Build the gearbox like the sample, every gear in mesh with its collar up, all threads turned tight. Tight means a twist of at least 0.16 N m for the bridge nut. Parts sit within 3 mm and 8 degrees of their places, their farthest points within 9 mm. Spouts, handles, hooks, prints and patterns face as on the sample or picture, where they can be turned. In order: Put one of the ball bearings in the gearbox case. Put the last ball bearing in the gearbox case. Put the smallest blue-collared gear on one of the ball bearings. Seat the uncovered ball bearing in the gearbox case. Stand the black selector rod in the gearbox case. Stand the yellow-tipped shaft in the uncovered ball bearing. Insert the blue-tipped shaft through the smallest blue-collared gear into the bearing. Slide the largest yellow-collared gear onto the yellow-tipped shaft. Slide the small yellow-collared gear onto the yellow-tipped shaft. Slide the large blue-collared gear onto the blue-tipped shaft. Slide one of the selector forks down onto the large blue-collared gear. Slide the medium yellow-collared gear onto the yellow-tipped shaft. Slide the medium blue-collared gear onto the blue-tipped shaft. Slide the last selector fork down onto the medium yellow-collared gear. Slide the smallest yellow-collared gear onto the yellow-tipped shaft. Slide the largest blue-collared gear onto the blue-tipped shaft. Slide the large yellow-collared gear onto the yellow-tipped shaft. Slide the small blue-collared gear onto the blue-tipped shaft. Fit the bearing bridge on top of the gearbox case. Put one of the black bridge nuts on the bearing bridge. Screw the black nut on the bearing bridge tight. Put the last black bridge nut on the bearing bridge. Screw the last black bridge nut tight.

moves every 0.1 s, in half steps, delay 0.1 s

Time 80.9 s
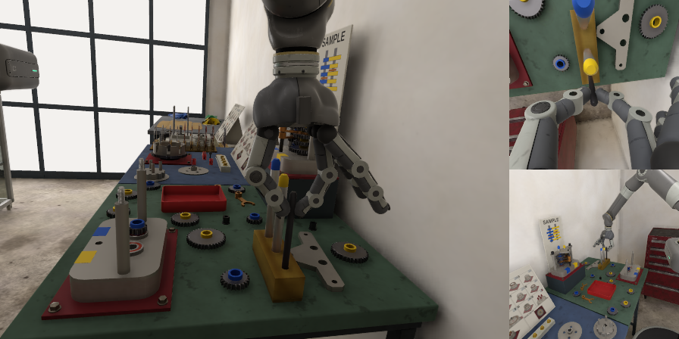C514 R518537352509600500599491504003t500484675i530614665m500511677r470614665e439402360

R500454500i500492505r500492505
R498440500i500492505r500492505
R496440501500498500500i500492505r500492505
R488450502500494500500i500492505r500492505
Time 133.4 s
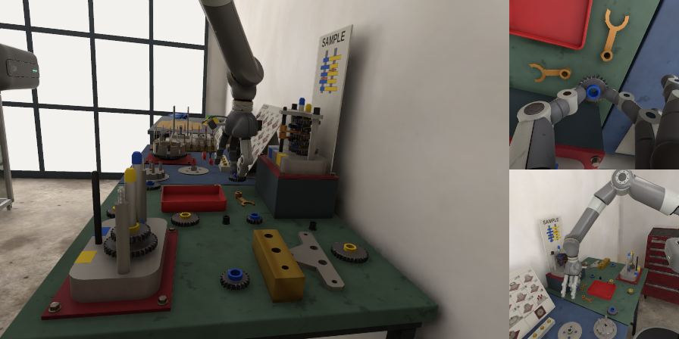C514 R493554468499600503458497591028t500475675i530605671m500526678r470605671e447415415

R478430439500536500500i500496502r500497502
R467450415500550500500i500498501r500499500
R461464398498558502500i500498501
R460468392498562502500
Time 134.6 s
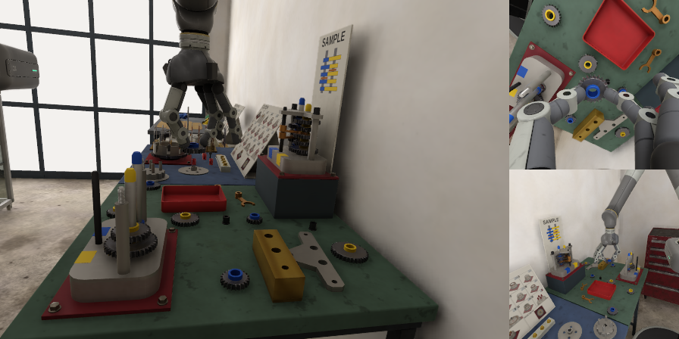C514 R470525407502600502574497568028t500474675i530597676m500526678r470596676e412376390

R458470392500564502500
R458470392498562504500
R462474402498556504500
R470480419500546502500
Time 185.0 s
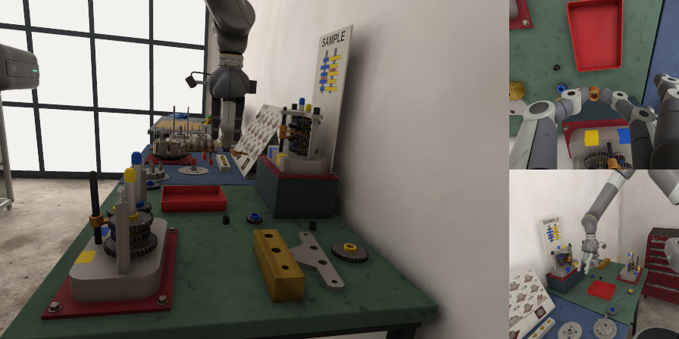C514 R484530434500600504488496599012t500481676i530597675m500516678r470595676e430389399

R441476394500478500500
R441476394500480502500
R441476392498480502500
R443476392498480502500
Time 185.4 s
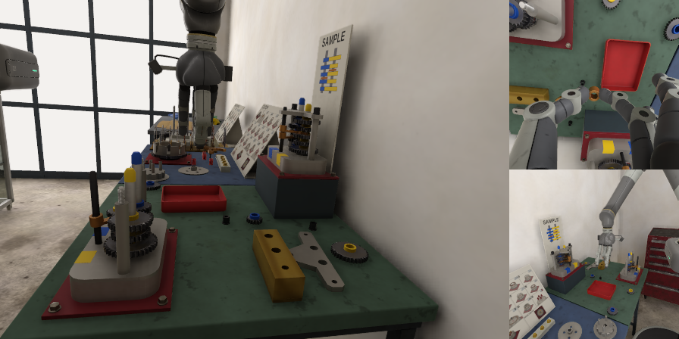C514 R471525410500600504472496596012t500481675i530595676m500516678r470595676e417379385

R443476394500480502500
R443476394500478502500
R441476392498478502500
R441476392498480502500
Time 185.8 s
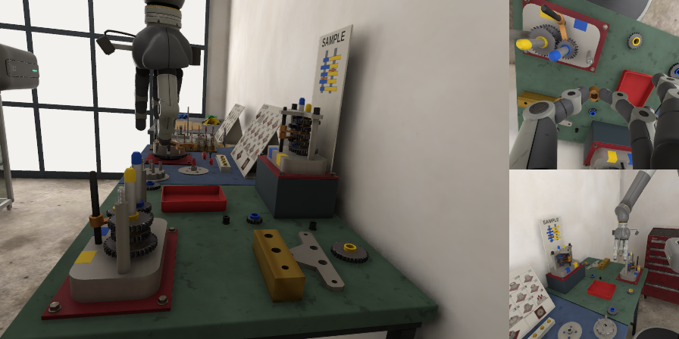C514 R458520386499600504456496590012t500481675i530595676m500516678r470595676e402372376

R443478394498480500500
R447482398500480500500
R456496418500484502500
R468514439498490502500
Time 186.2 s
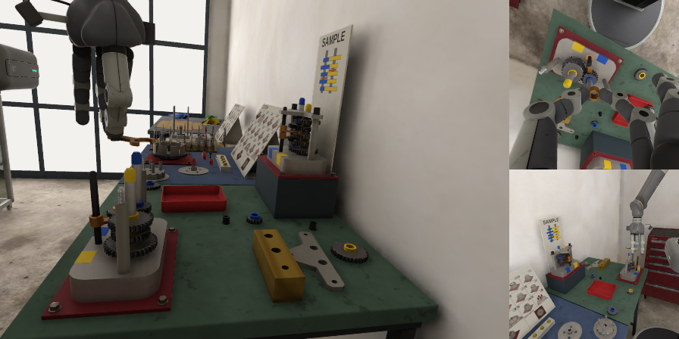C514 R446516363499600504443496582012t500481675i530595676m500516678r470595676e389368374

R484526466498494502500
R494528487
R501518496
R500506500
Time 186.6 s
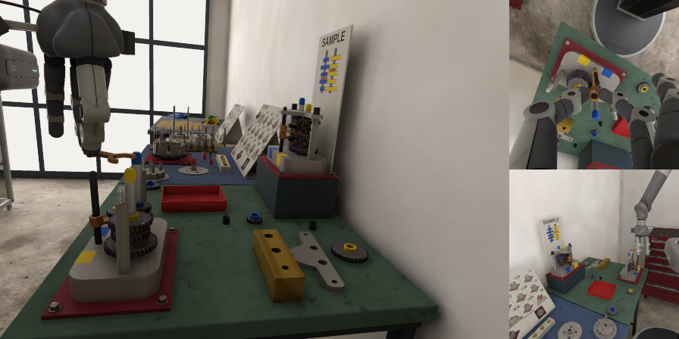C514 R442521357497600504439496579012t500481675i530595676m500516678r470595676e391369369

hold
hold
R497506506498498500500
R497516510500496500500
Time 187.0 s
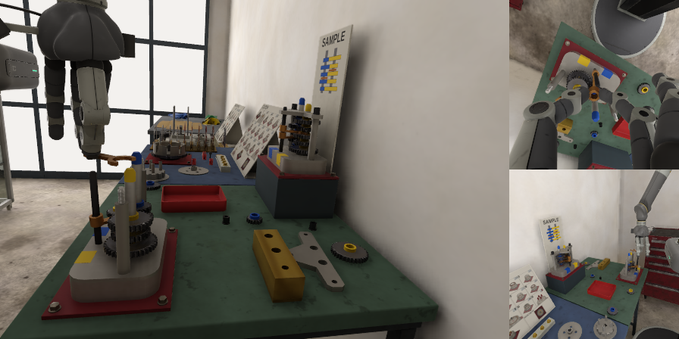C514 R442521357498600503439496579012t500481675i530595676m500516678r470595676e392369369

R496522512500494500500
R497522510
R499522506
R500524502
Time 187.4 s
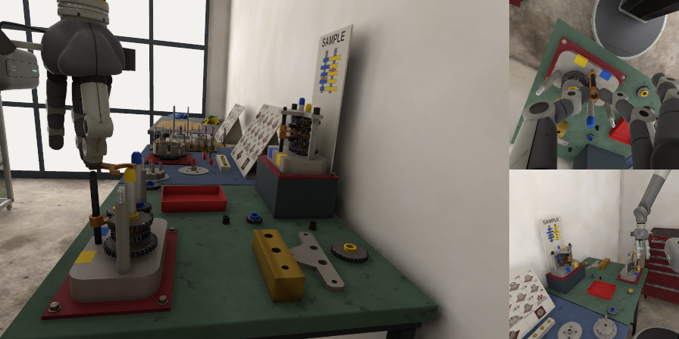C514 R441526359497600502437496577012t500481675i530595676m500516678r470595676e395371367

R500528500
R502530500
R502544502500502500500
R504556502500504498500
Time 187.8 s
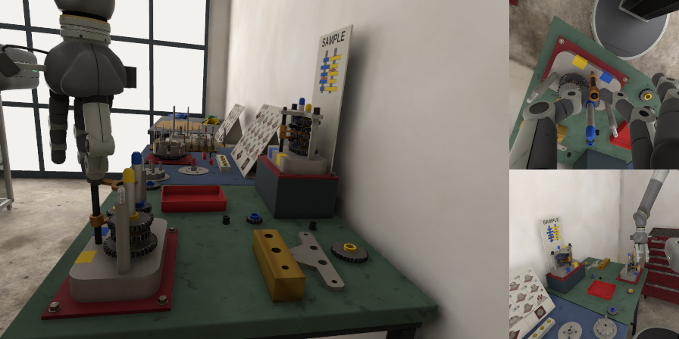C514 R442533360497600503437496577012t500481675i530595676m500516678r470595676e401374364

R504550502500504498500
R502536502500504500500
R500522502
R500512500
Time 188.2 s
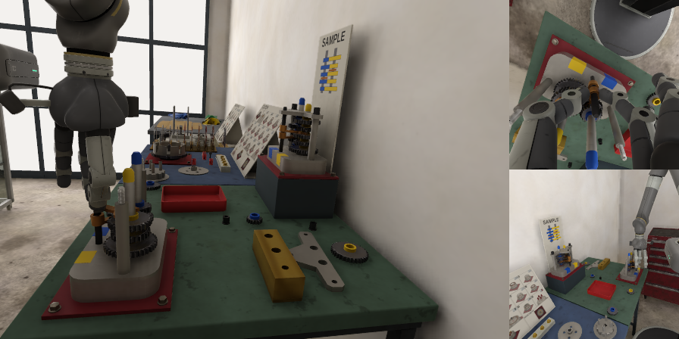C514 R442543360497600503439496579012t500482675i530595676m500517678r470595676e412380360

R500508500
hold
Rt500520491
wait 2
R502502502
R502496502500498500500
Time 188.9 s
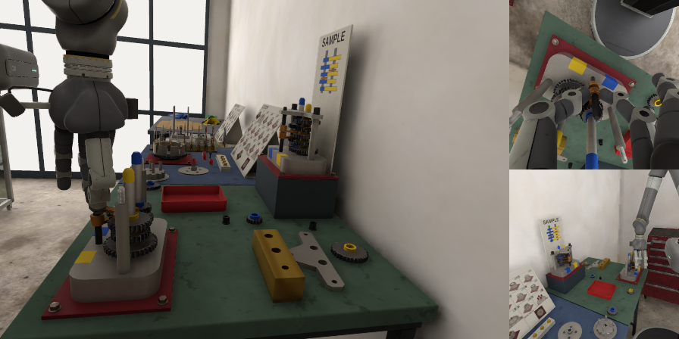C514 R442544360498600503439497579012t500482674i530595676m500517678r470595676e413381360

R502496500500488500500
R500496500500480500500
R500500500500486500500
R500504500
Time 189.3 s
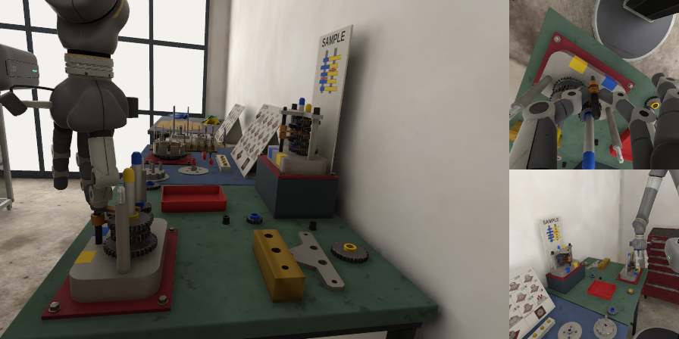C514 R442543360498600502433497574012t500482675i530595676m500517678r470595676e412380360

R502506500
R500506500
hold
R500500502
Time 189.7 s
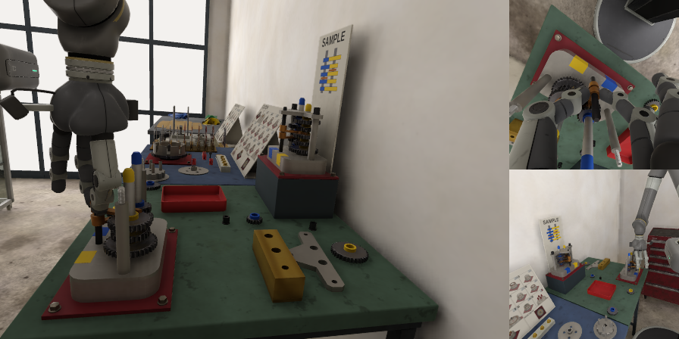C514 R442544360498600502431497573012t500482675i530595676m500517678r470595676e414381360

hold
hold
Rt500516493m500472487
R500498500t500506498m500490497
Rt500499500m500501500
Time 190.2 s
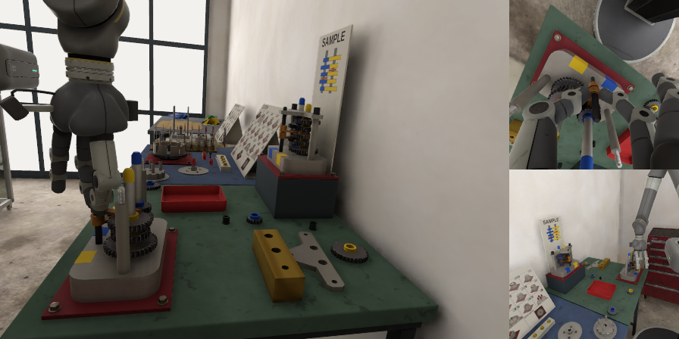C514 R442544360498600502432497573012t500482675i530595676m500517678r470595676e414381360

R500498500t500498500m500502500
R500496500t500497500m500503500
R500494500t500500499m500499499
R500484500t500496500i500502499m500504500r500502499
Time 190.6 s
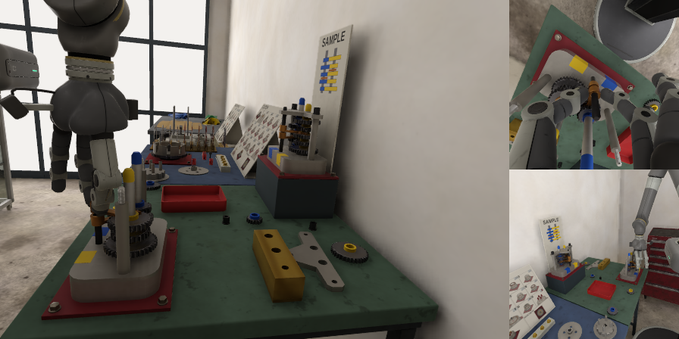C514 R442544360498600502431497573017t500479675i530595676m500520679r470595676e413381360

R500468500t500492500i500515492m500508499r500515492
R500438500t500492501i500517491m500508500r500520489e439464520
R500414500t500494501i500516490r500518490e415454535
R499410504502506500500i500516489r500515490
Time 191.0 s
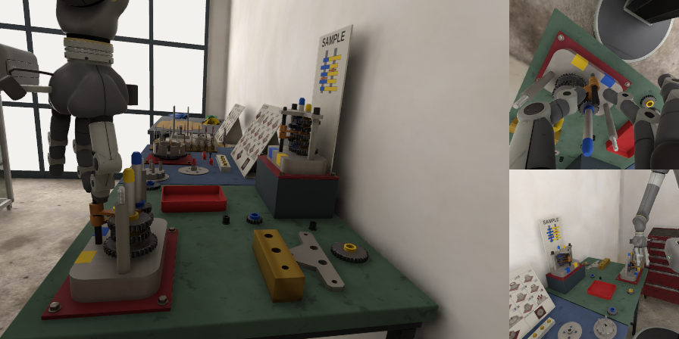C514 R442536360498600502432497573029t500473675i530606671m500526678r470606670e405376362

R499420506502516500500t500498500i500513490r500511491
R503442506502530500500i500510492r500508493
R507464509502546500500
R509482511500558500500i500503497
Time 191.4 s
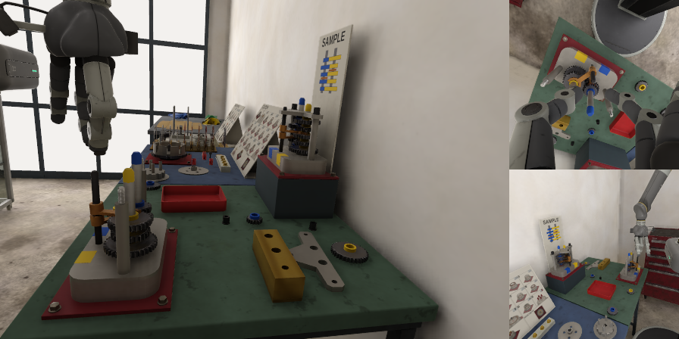C514 R442519361499600503441497581034t500470676i530622659m500527678r470622660e389368372

R506494515500562500500
R506500517502564500500i500503497r500501499
R506502515502566500500i500504496
R506502513500566498500i500504496
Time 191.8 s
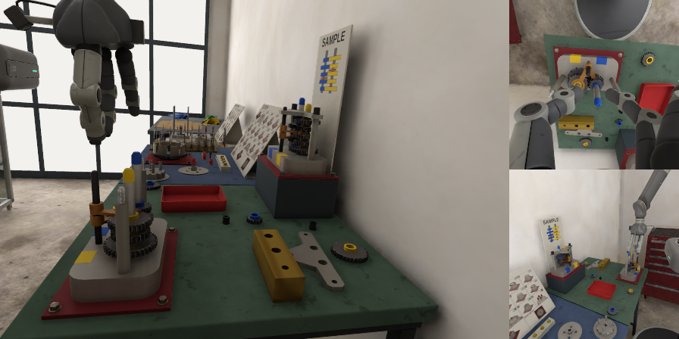C514 R444516364500600503485497599034t500470676i530622660m500528678r470624657e387367375

R506502515500564498500
R506502517500564500500
R506502515500564500500i500504496
R506502515500564498500
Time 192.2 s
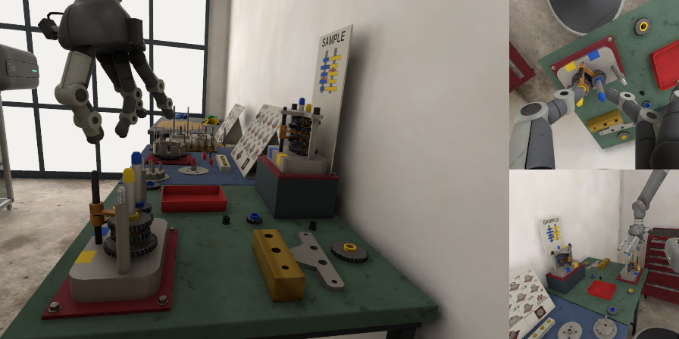C514 R445517367503600503535497594034t500470676i530622659m500528678r470624657e388367377

R506502515500566498500
R506500515498566500500
R508502515498564500500
R508502515500564498500
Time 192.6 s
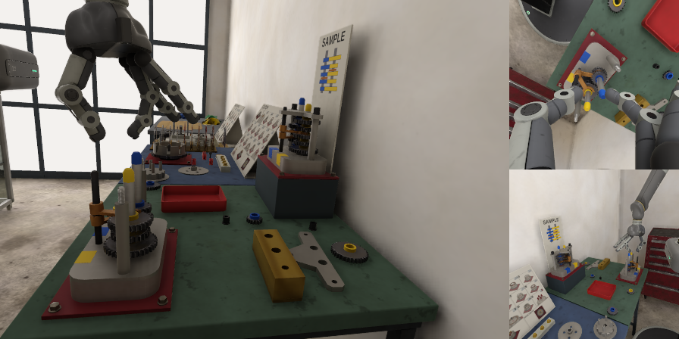C514 R447517371504600500576497565034t500470676i530622659m500528678r470625657e388367380

R506502515500566498500
R506502515500566500500
R508502515500566500500
R508502515498564500500
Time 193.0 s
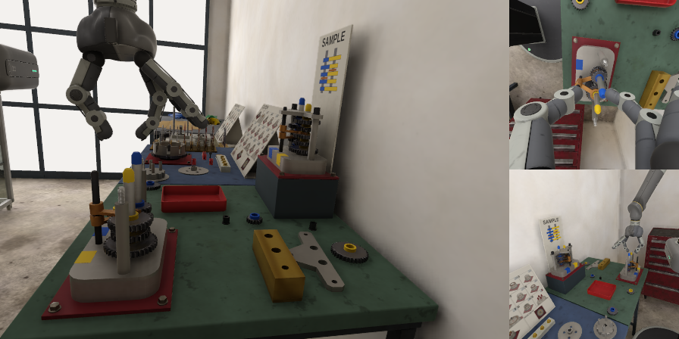C514 R449518374504600498598496520034t500470676i530622659m500528678r470625657e390368382

R506502515498564500500
R506502515500566500500
R508500515500566500500
R508502517500566500500
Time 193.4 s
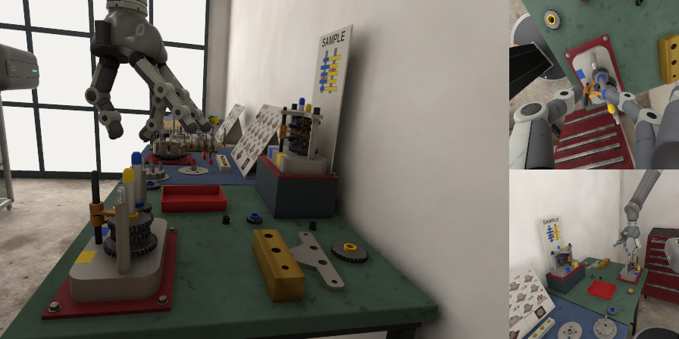C514 R450518377502600495595496469034t500470676i530622659m500528678r470625657e392368384

R506504517498564502500
R504504517498564502500
R504506519500564500500
R499510522500566500500
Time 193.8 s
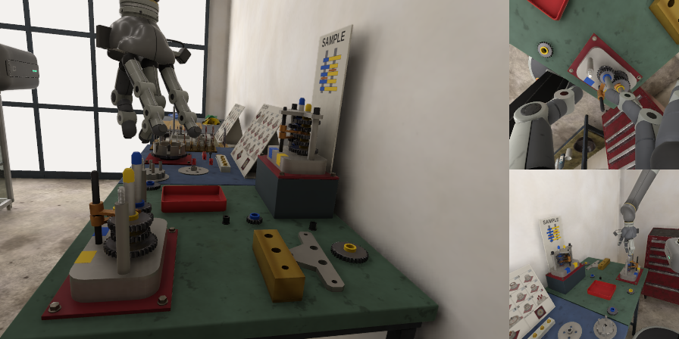C514 R452519381498600494568496427034t500470676i530622659m500528678r470625657e396369386

R495512524500566502500
R490516529500564502500
R486520532500564502500
R476528541500564502500
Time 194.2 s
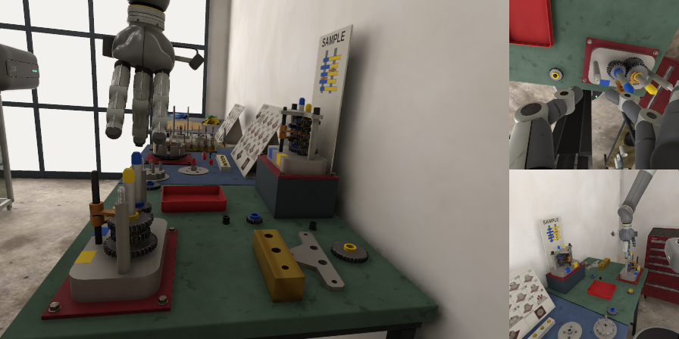C514 R450522386495600495524497403034t500470676i530622659m500528678r470625657e399370390

R465538550500560502500e524510517
R450550558501552504500
R439558565501544504500
R435568566501536504500
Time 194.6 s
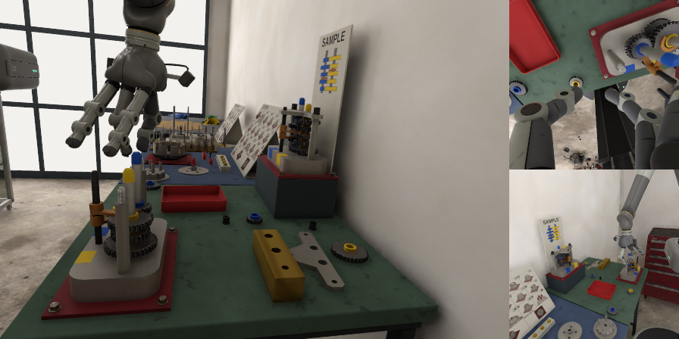C514 R443530397490600498478496402034t500470676i530622659m500528678r470625657e405373394

R440576561502530502500
R458584541504520502500
R477586523504510502500
R491566509502504500500
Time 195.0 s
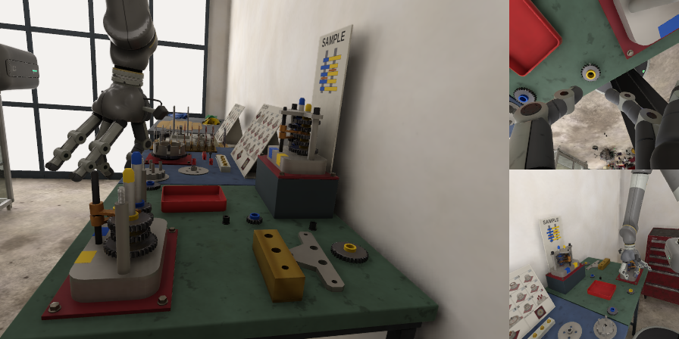C514 R430547410488599501456496410034t500470676i530622659m500528678r470625657e419382403

R498542502
R500518500
R500504500
hold
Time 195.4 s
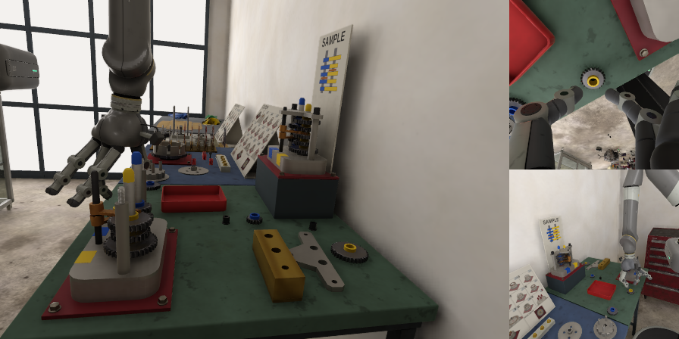C514 R429558411487599502455496411034t500470676i530622659m500528678r470625657e431391404

hold
R500508500
R502520498
R502528498
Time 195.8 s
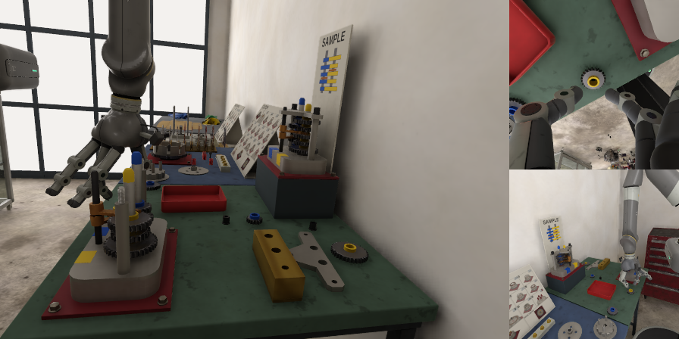C514 R429558411488599502455496411034t500470676i530622659m500528678r470625657e431391404

R502532500
R500526500
R498518500
R500512500
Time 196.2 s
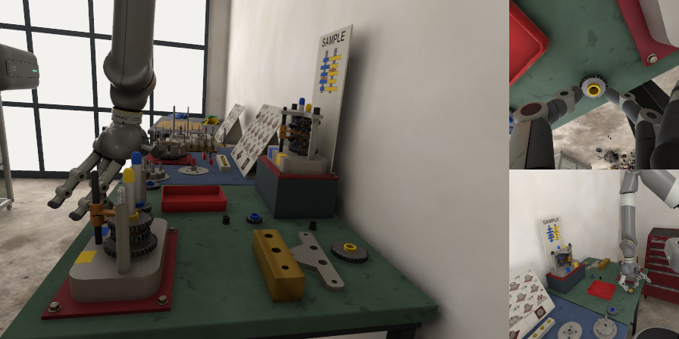C514 R429565411487599502455496411034t500470676i530622659m500528678r470625657e438397404

R500508500t500504500i500503497m500496500
R500506500t500510500m500495500
Rt500504500m500495500
Rt500505500i500503497m500499500
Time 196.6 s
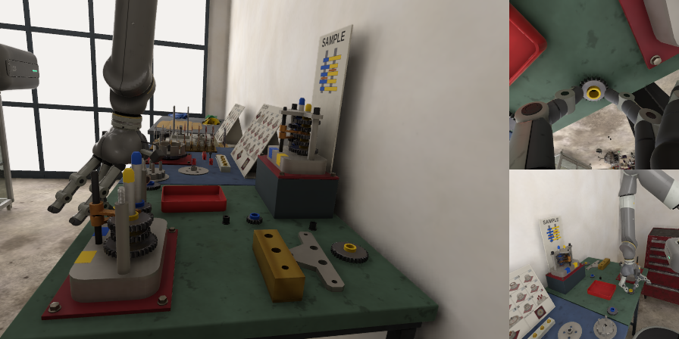C514 R429567411487599502455496411031t500472676i530622660m500527678r470625657e439399404

R500506500m500498499
Rt500505499i500502498m500490497r500498502
Rt500510497i500499501m500481494r500493506
Rt500513495i500495504m500475491
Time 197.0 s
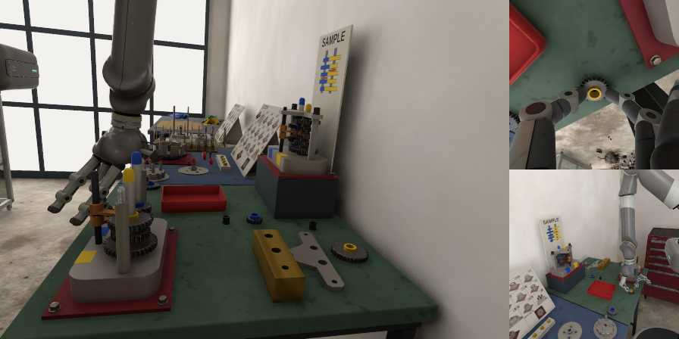C514 R429567411488599503455497411027t500477675i530620661m500527678r470624658e439399404

Ri500493506r500492506
Ri500492506r500492506
Ri500493505r500492506
R502502500i500495503r500492505
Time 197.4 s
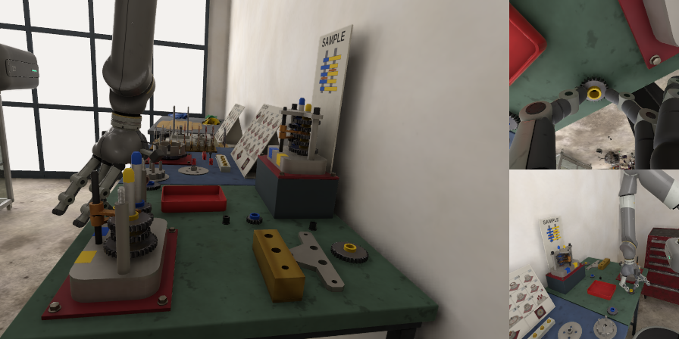C514 R429567411488599503455497411026t500477675i530612668m500527678r470614665e439399404

R502490500r500492505
R502470500i500501499r500492505
R504436502r500492505
R507408505r500492505
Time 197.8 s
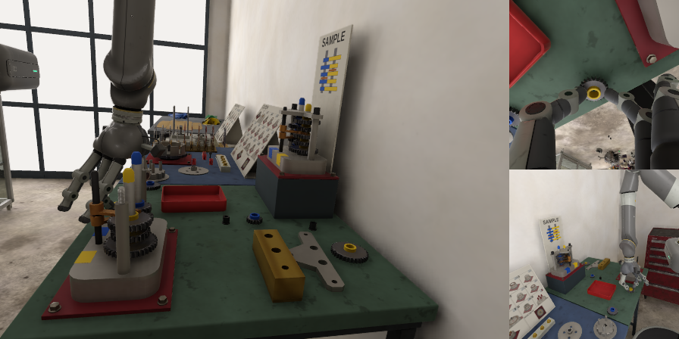C514 R429562411488599502455497411026t500477675i530603673m500526678r470605671e437396404

R513394506r500493504e394414492
R515390506e387422485
R518392500500496500500e387434481
R518396498500490500500e395450472
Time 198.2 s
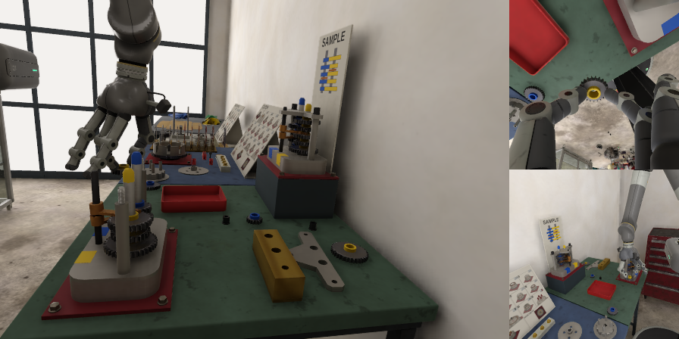C514 R433539412488599503455497411026t500476675i530603673m500526678r470598676e414378403

R520418486500476502500
R522444471500460502500
R525466459500448500500
R523480450500438500500
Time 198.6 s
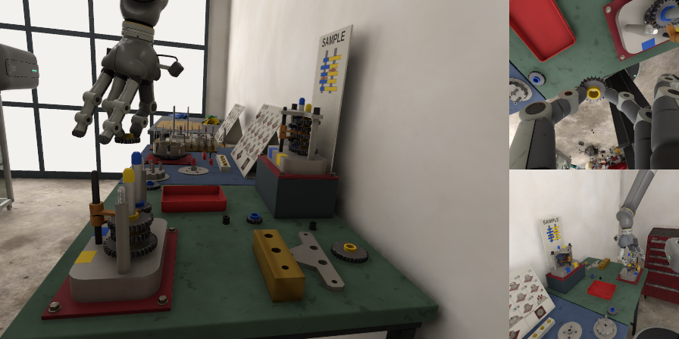C514 R437522408488599500477497403026t500476675i530603673m500526678r470597676e396370397

R519486448500434502500
R521488448500434500500
R523488449500434500500
R521488448498434500500
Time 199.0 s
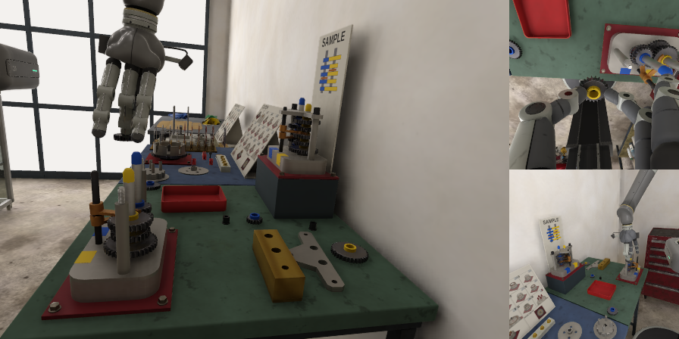C514 R442519396489599495527498404026t500476675i530603673m500526678r470597676e395369393

R521488448498436500500
R521488448500436500500
R521488446500434500500
R519490446500434500500
